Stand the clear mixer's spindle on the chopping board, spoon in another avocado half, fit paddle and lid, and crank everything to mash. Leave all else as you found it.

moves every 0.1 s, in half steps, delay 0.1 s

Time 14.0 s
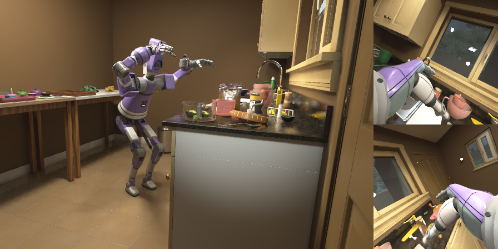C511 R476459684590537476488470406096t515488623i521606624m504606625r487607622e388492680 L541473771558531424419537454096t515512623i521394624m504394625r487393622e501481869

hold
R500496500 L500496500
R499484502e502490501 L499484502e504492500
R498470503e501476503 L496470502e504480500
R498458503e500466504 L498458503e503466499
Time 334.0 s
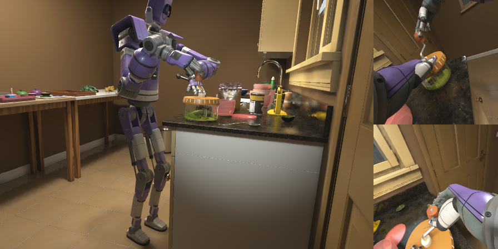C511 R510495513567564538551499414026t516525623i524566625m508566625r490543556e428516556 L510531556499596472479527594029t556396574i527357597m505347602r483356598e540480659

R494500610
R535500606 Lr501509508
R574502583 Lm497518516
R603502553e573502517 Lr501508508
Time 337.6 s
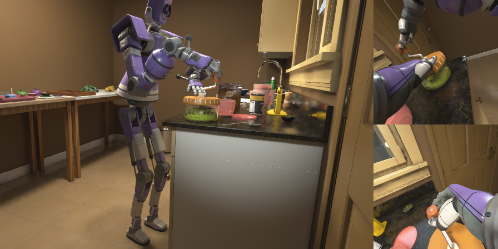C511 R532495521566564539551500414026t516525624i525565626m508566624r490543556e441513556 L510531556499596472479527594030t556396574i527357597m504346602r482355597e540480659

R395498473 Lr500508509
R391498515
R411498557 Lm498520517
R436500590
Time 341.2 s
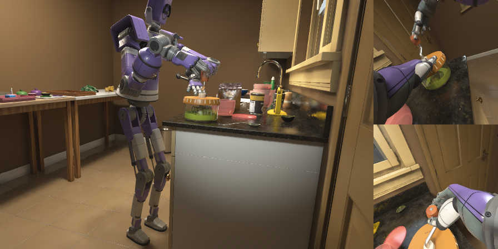C511 R518496510566564539551500414026t519525624i526566626m511567625r490543556e433513553 L510531556499596472479527594030t556396574i527357597m505346602r483355598e540480659

Lr500511510
Lm497520517r499508507
Rm500477489
hold
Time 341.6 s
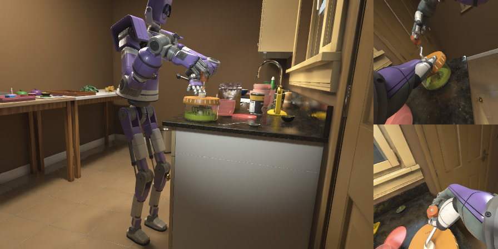C511 R518495510566564539551499414026t516525624i525566626m504566625r490543556e433513553 L510531556499596472479527594030t556396574i527357597m505347602r483356598e540480659

hold
Rm496475487
hold
hold
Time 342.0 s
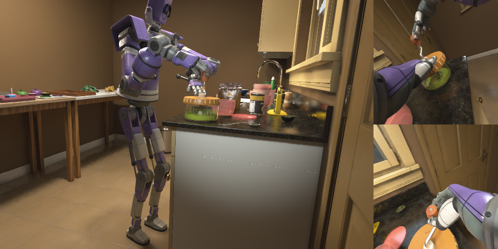C511 R518496510566564539551500414026t518525624i526566626m510567625r490543556e433513553 L510531556499596472479527594030t556396574i527357597m504347602r482356598e540480659

R456498512e476514514
R416498532 Lm497519516r500507508
R417498567 Lm497519516
R450500594
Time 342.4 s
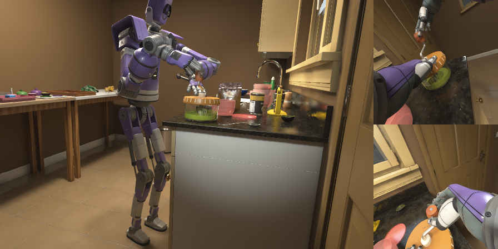C511 R509495513566564538550499414026t518525624i526566626m510567625r490543556e427516556 L510531556499596472479528594030t556396574i527357597m504347602r482356598e540481660

R492500609
R533500607
R573500582 Lr501507507
R600500551
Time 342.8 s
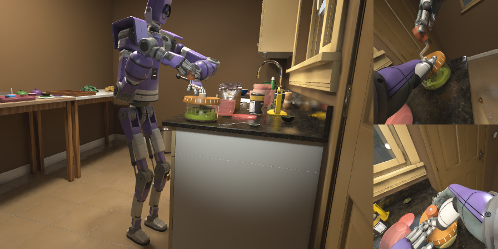C511 R505495533566564538550499414026t518525624i526566626m510566625r490543556e423522567 L510531556499596472479527594030t556396574i527357597m503346602r482355598e540481659

R613498508i497487496m495475487
R607496467
R584498428
R555500402t508542480m499477489
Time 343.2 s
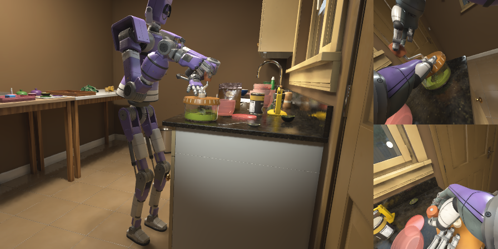C511 R526495537566564539551500414026t516525624i526565626m505566625r490543556e437520566 L510531556498596472479527594030t556396574i527357597m504347602r483355597e540480659

R512500391e518468453
R472500393m502479491
R434502415i497487496m506483493
R406500443
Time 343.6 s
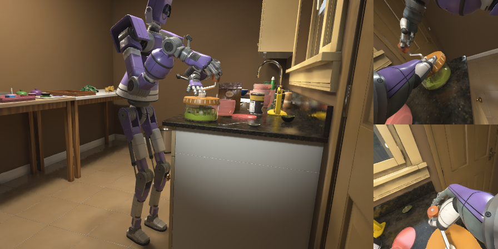C511 R530495517566564539552500414025t517525624i526565625m499564624r490543556e441513556 L510531556498596472479527594030t556396574i527357597m504346602r482355597e540481659

R393498484t506542480m503480491 Lm498520517
R396498527t505541480i496485495m501478489
R419498568
R446498596
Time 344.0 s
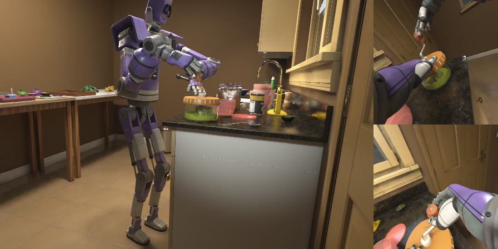C511 R510496513566564538551499414025t517527624i526567626m505567625r490543556e427516556 L510531556499596472479527594030t556396574i527357597m504347602r483355597e540481659

R492498609t505539481i496483494m500475487e490530557
R534500608 Lm498519517
R577500587
R602502555
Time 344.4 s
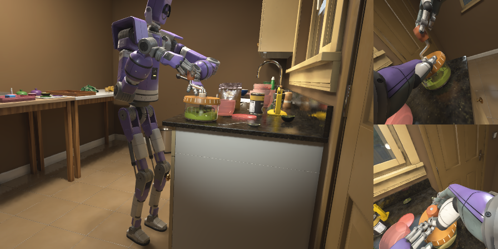C511 R505495533566564538550499414026t518526624i526566626m510567625r490543556e423522567 L510531556499596472479527594030t556396574i527357597m503347602r482355598e540480660

R613498508i497486496m495476488
R610496467 Lm498520518r500508508
R585496429
R555496405
